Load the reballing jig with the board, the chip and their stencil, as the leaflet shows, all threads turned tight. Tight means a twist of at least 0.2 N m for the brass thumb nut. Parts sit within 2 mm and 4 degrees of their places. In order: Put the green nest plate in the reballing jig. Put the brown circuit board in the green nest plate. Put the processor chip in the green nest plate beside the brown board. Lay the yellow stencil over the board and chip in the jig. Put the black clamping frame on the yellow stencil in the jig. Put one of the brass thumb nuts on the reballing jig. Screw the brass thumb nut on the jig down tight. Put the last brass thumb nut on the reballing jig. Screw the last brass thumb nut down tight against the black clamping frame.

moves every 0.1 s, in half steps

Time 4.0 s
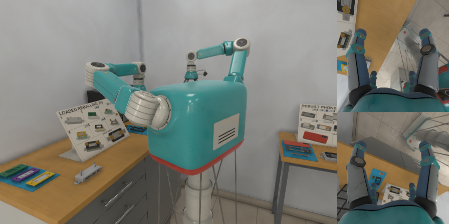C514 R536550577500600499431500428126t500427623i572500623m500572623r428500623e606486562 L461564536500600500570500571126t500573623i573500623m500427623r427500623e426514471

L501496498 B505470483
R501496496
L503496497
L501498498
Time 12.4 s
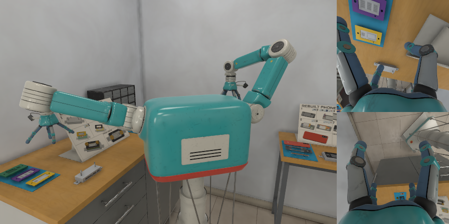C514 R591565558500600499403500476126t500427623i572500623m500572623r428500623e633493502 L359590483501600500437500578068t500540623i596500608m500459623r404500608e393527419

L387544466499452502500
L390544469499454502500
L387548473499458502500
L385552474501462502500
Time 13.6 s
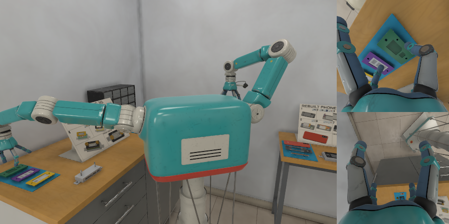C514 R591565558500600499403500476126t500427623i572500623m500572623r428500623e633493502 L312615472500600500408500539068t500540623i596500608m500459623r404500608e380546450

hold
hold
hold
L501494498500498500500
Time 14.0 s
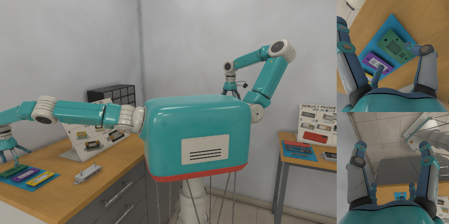C514 R591565558500600499403500476126t500427623i572500623m500572623r428500623e633493502 L312615472500600500408500538068t500540623i596500608m500459623r404500608e380546450

hold
hold
hold
L501506504e497502510
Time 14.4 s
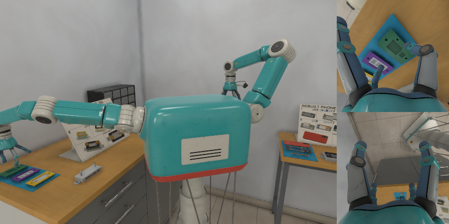C514 R591565558500600499403500476126t500427623i572500623m500572623r428500623e633493502 L312615472500600500407500538068t500540623i596500608m500459623r404500608e380546450

L499516510e497510518
L497524516500502500500e500518521
L498528514
L500528508
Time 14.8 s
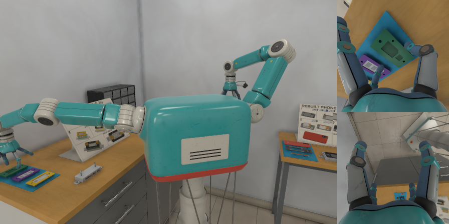C514 R591566558500600499403500476126t500427623i572500623m500572623r428500623e633493502 L312620475500600500408500538068t500540623i596500608m500459623r404500608e379549454

L499526502
L500518500
L498510499
hold
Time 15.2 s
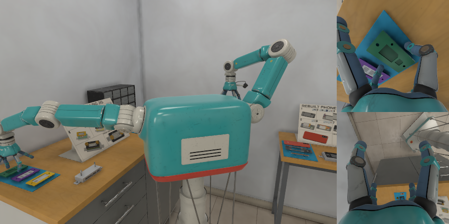C514 R591565558500600499403500476126t500427623i572500623m500572623r428500623e633493502 L311624475500600500408500538068t500540623i596500608m500459623r404500608e379553456

hold
hold
L501498498
Lt500496500m500504500
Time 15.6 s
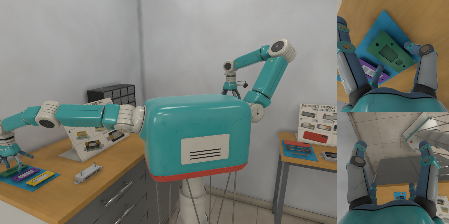C514 R591565558500600499403500476126t500427623i572500623m500572623r428500623e633493502 L311625475500600500408500538068t500540623i596500608m500459623r404500608e379553456

L500500500t500488500m500512500
Lt500488500m500512500
Lt500488500m500512500
Lt500498499m500504499
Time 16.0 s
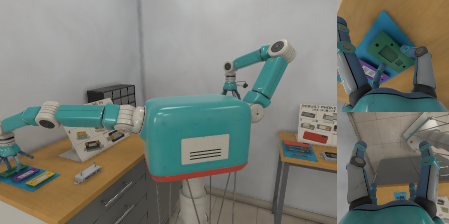C514 R591565558500600499403500476126t500427623i572500623m500572623r428500623e633493502 L311625475500600500408500538050t500530624i596500608m500467624r404500608e379553456

Lt500495498i499500501m500509497r503500502
Li498500502r504500503
Lt500492498m500511497r505500504
Lt500493498i497500503m500510498
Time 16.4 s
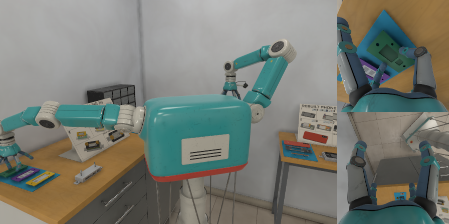C514 R591565558500600499403500476126t500427623i572500623m500572623r428500623e633493502 L311624475500600500408500538042t500527622i595500610m500471622r408500612e379553456

Lt500494498i496500504m500510497r504500503
L500500500t500493498i495500504m500512497r504500503
L500494500t500492498i495500504m500513496r505500503
L501486498t500491497m500515495r505500503
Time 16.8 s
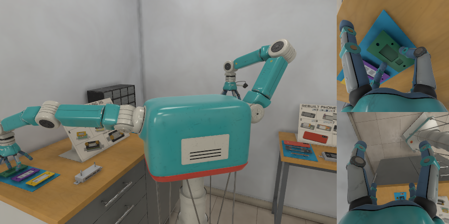C514 R591565558500600499403500476126t500427623i572500623m500572623r428500623e633493502 L311624475500600500408500538042t500527623i590500614m500472623r413500615e379553456

L501474498t500490496i496500503m500516494r504500503
L502462499
L501452498t500488495i497500502m500518493r504500503
L501448498t500487495m500519492r505500503
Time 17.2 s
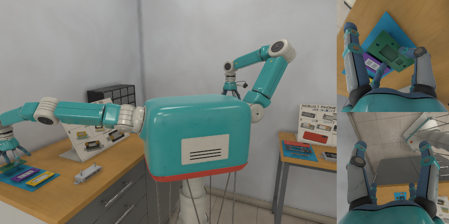C514 R591565558500600499403500476126t500427623i572500623m500572623r428500623e633493502 L311616475500600500408500538042t500527623i586500617m500472623r417500618e379548454

L500448500t500486495i497500502m500521492
L500448500t500485494i497500502m500522491
L501452498i497500502r503500501
L501460498
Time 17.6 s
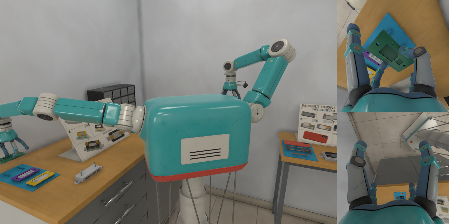C514 R591565558500600499403500476126t500427623i572500623m500572623r428500623e633493502 L311606475500600500408500538042t500527623i583500619m500472623r421500620e380544453

L502478501i498500501r503500501
L500492500
Lr502500501
Li498500501
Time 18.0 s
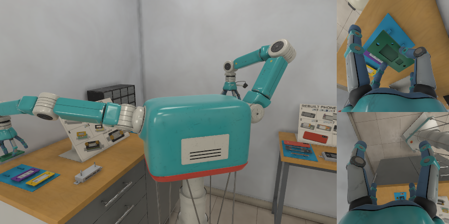C514 R591565558500600499403500476126t500427623i572500623m500572623r428500623e633493502 L311604475500600500408500538042t500527623i581500620m500472623r424500621e380543453

L504494499
L518484501501502498500
L535472502502508501500
L559464505502520501500
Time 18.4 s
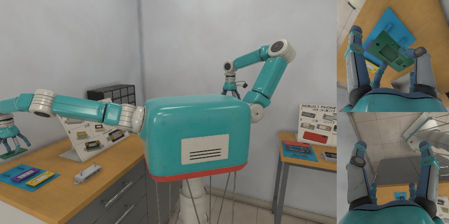C514 R591565558500600499403500476126t500427623i572500623m500572623r428500623e633493502 L315601476500600500409500541042t500527623i580500620m500472623r424500622e381539447

L581458507500532500500
L595458510501546498500
L601458511501554498500
L605458512501556498500e529488431
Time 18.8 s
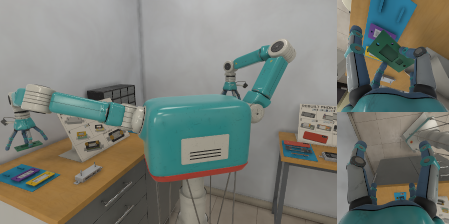C514 R591565558500600499403500476126t500427623i572500623m500572623r428500623e633493502 L336592478499600500429499571042t500527623i580500620m500472623r424500622e388531428

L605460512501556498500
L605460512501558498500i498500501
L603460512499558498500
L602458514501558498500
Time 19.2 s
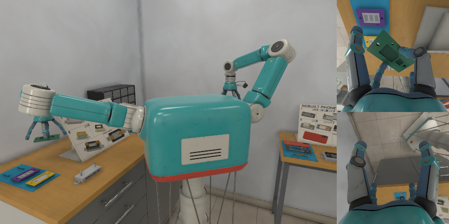C514 R591565558500600499403500476126t500427623i572500623m500572623r428500623e633493502 L359583480500600500465500594042t500527623i578500621m500472623r424500622e393529417

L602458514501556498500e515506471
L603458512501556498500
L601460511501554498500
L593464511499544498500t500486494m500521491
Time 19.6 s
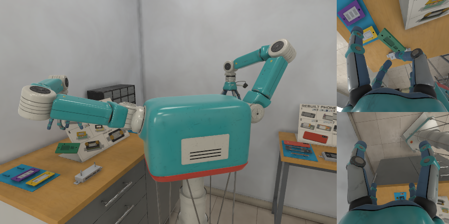C514 R591565558500600499403500476126t500427623i572500623m500572623r428500623e633493502 L378576483500600501500499600014t500515618i578500621m500487617r424500622e396530412

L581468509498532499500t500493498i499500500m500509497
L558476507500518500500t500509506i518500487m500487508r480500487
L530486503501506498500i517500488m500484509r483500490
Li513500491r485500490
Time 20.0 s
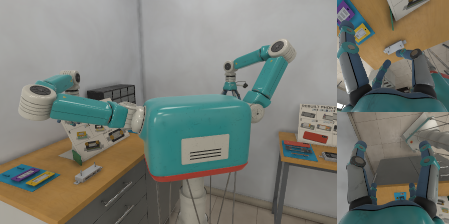C514 R591565558500600499403500476126t500427623i572500623m500572623r428500623e633493502 L391571484500600500516500599024t500519622i591500612m500482622r409500613e396530412

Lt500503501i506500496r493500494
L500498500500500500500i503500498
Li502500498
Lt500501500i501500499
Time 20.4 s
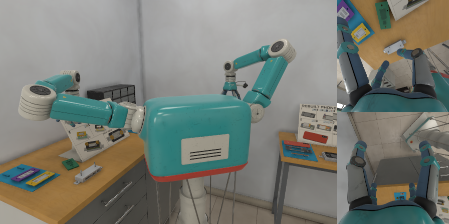C514 R591565558500600499403500476126t500427623i572500623m500572623r428500623e633493502 L391571484500600500516500599029t500521623i595500609m500479623r405500609e396530412

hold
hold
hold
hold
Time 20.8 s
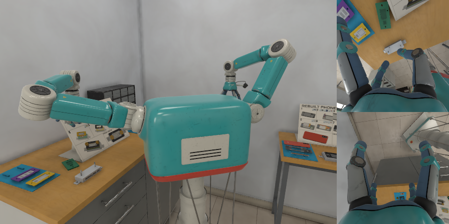C514 R591565558500600499403500476126t500427623i572500623m500572623r428500623e633493502 L391571484500600500516500599030t500522623i596500608m500479623r404500608e396530412

L498494499t500502500m500498500
L494478500500494500500t500510500m500490500
L485464502500486500500t500518500m500482500
L470472495500468500500
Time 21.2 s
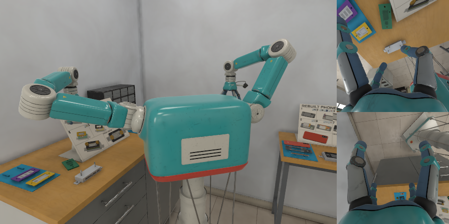C514 R591565558500600499403500476126t500427623i572500623m500572623r428500623e633493502 L389566484500600500509500600054t500535623i596500608m500467623r404500608e396530413

L456490487500450500500
L452510479500436500500t500503500
L455526476499430502500e511500484
L459536475499428502500
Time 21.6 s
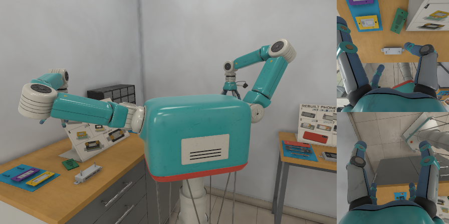C514 R591565558500600499403500476126t500427623i572500623m500572623r428500623e633493502 L379570480500600500462500592066t500540623i596500608m500460623r404500608e397529411

L463540477500430500500
L466544475500428500500
L468544476499430502500
L471546479499430502500e506496493
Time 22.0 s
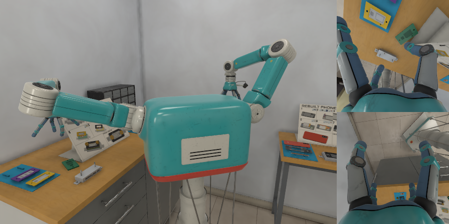C514 R591565558500600499403500476126t500427623i572500623m500572623r428500623e633493502 L371580475500600500420500560066t500540623i596500608m500460623r404500608e400527408

L472548481500428500500e503498497
L475550484500430500500e502496501
L479552487499430502500e499496504
L483554493499430502500e495496509
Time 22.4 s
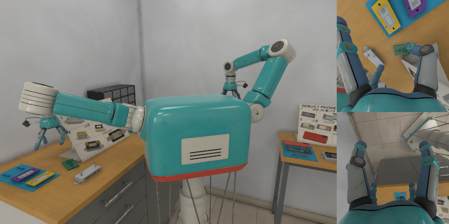C514 R591565558500600499403500476126t500427623i572500623m500572623r428500623e633493502 L366591472500600500401500512066t500540623i596500608m500460623r404500608e400526408

L488556497500428500500e492496512
L499558504500428500500e489498516
L509554513499428502500e485498521
L520552523499428502500e482500524
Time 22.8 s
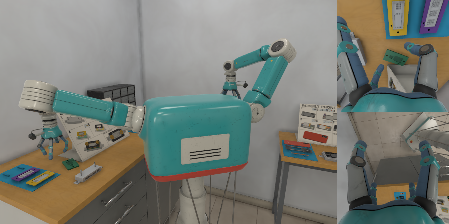C514 R591565558500600499403500476126t500427623i572500623m500572623r428500623e633493502 L367604474500600500408500460066t500540623i596500608m500460623r404500608e398526412

L526550531500432500500e479504529
L535552537500448500500
L539552539500468500500
L531544530502486501500
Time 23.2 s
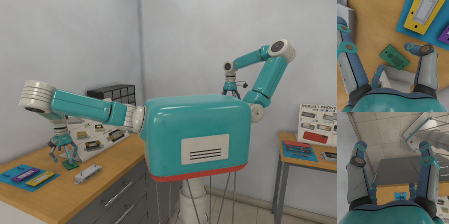C514 R591565558500600499403500476126t500427623i572500623m500572623r428500623e633493502 L374615482500600500426500433066t500540623i596500608m500460623r404500608e393527419

L518532518
L508516507
L504504501500500500500
L500498500
hold
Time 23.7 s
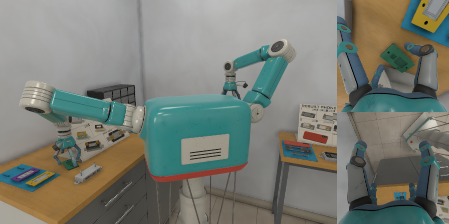C514 R591565558500600499403500476126t500427623i572500623m500572623r428500623e633493502 L376619483500600500427500432066t500540623i596500608m500460623r404500608e391528422

L500498500
L503502505
L505508512
L506516516500502500500
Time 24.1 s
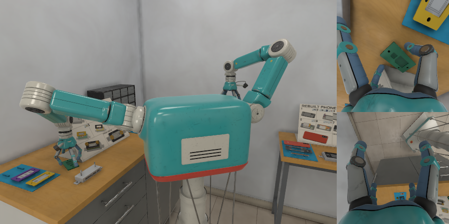C514 R591565558500600499403500476126t500427623i572500623m500572623r428500623e633493502 L376620485500600500427500432066t500540623i596500608m500460623r404500608e390528424

L506520516
L503522509
L501520502
L500514500
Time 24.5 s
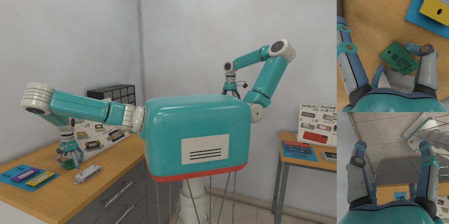C514 R591565558500600499403500476126t500427623i572500623m500572623r428500623e633493502 L377625487500600500426500433066t500540623i596500608m500460623r404500608e388530428

L500508500
hold
L501500498
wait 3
L500500500
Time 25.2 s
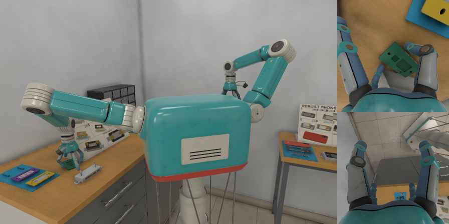C514 R591565558500600499403500476126t500427623i572500623m500572623r428500623e633493502 L377626487500600500426500433066t500540623i596500608m500460623r404500608e388530428

L500502500
L500504500
L501504498
L501502498
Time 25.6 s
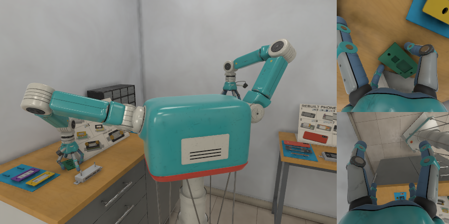C514 R591565558500600499403500476126t500427623i572500623m500572623r428500623e633493502 L377627487500600500426500433066t500540623i596500608m500460623r404500608e387531429

L502500501
hold
L500498500
hold
hold
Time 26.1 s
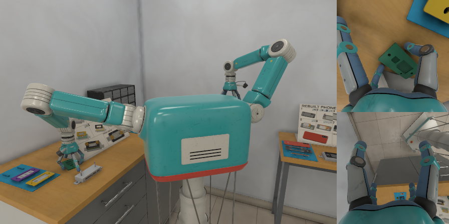C514 R591565558500600499403500476126t500427623i572500623m500572623r428500623e633493502 L377628487500600500426500433066t500540623i596500608m500460623r404500608e387531429

Lt500492500m500508500
Lt500489500m500512500
Lt500489500m500512500
Lt500491500m500509500
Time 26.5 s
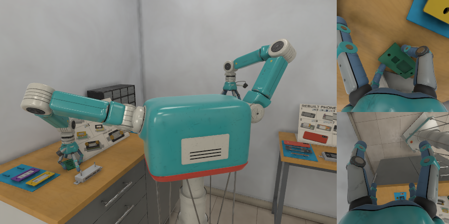C514 R591565558500600499403500476126t500427623i572500623m500572623r428500623e633493502 L377627487500600500426500433052t500532624i596500608m500467624r404500608e387531429

Lt500495498i498500501m500508497r500500501
Lt500489495i495500504m500518493r502500502
Lt500484493i495500504m500525489r505500504
Li495500504m500523491r505500504
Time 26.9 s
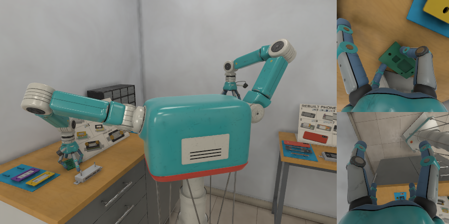C514 R591565558500600499403500476126t500427623i572500623m500572623r428500623e633493502 L377627487500600500426500433045t500529622i592500612m500471622r407500611e387531429

Lt500486495i495500504m500522492r505500504
Li495500504r505500504
Li494500504r505500504
Li494500504m500521492r506500504
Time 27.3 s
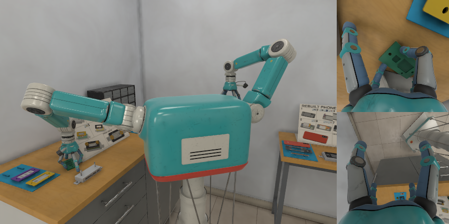C514 R591565558500600499403500476126t500427623i572500623m500572623r428500623e633493502 L377627487500600500426500433044t500529622i586500616m500471622r412500615e387531429

L499502496500498500500i494500503r506500504
L498502493500492500500i494500503r506500503
L495502488500482500500i494500503r506500503
L492500483500474500500i495500503r506500503
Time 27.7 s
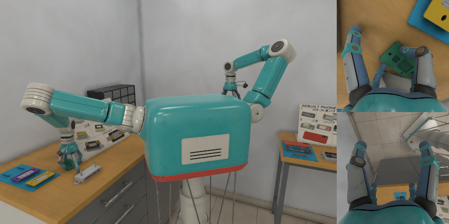C514 R591565558500600499403500476126t500427623i572500623m500572623r428500623e633493502 L377627486499600500430499428044t500529622i580500620m500471622r418500619e388530428

L491500481501472498500
L491500483501472498500t500485495i497500502r505500503
L492502485500476500500
L493502488498480499500
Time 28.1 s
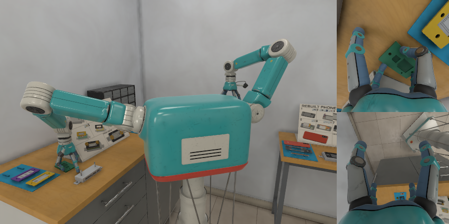C514 R591565558500600499403500476126t500427623i572500623m500572623r428500623e633493502 L375627483499600500447500415044t500529622i576500622m500471622r420500620e389529427

L497502491499488498500
hold
hold
hold
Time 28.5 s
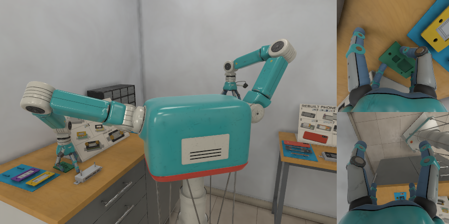C514 R591565558500600499403500476126t500427623i572500623m500572623r428500623e633493502 L374627482499600500450500414044t500529622i575500622m500471622r420500620e389529426

L500498500500500500500
hold
hold
hold
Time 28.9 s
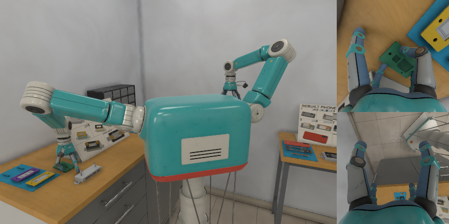C514 R591565558500600499403500476126t500427623i572500623m500572623r428500623e633493502 L374627482499600500450499414044t500529622i575500622m500471622r421500620e389529426

L501500498501500498500t500491497m500512497r502500501
L501502496501500496500t500498500m500502500r501500500
Lt500501500m500499500r501500500
L501502498t500503500m500498499r500500501
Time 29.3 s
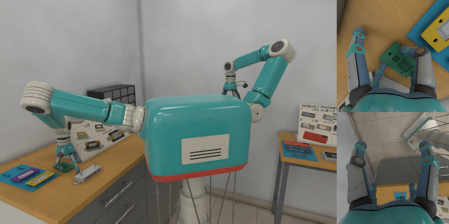C514 R591565558500600499403500476126t500427623i572500623m500572623r428500623e633493502 L374627482500600500450500414046t500529622i575500622m500469623r420500620e389529426

L496502499t500505500m500497499
L491502502t500509501i504500498m500494500r497500498
L486502504t500512501i511500494m500493501r495500497
L483502508t500511501i514500491m500494501r488500491
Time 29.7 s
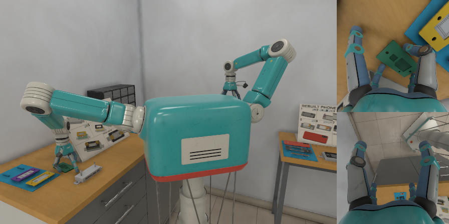C514 R591565558500600499403500476126t500427623i572500623m500572623r428500623e633493502 L372628483500600500450500414062t500539623i582500619m500464623r418500619e388530427

L483498509t500504501i514500491r487500491
L483498509i510500493m500497500r491500493
L483500508t500498500i507500494
L486500506m500499500r495500496
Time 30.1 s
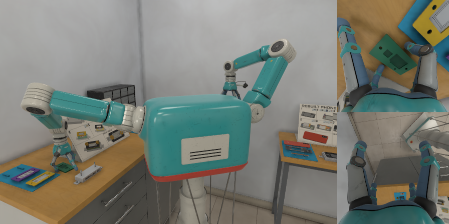C514 R591565558500600499403500476126t500427623i572500623m500572623r428500623e633493502 L369628485501600500450501414066t500540623i594500611m500461623r407500612e387531429

L489500503i502500498
L493500502i502500498
L496500501i502500498m500499501
hold
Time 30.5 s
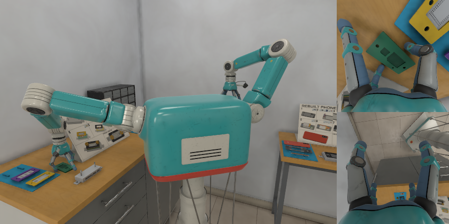C514 R591565558500600499403500476126t500427623i572500623m500572623r428500623e633493502 L367628485501600501450501414066t500540623i592500612m500460623r404500609e387531430

Li502500498
Li505500496
Lt500496500m500504500
Lt500488500m500512500
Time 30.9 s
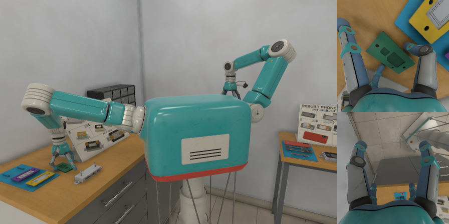C514 R591565558500600499403500476126t500427623i572500623m500572623r428500623e633493502 L367628486501600501450501414063t500538623i594500610m500461623r404500609e387531430

Lt500488500
Lt500488500m500512500
Lt500497499m500504499
Lt500491496i499500501m500514495r502500501
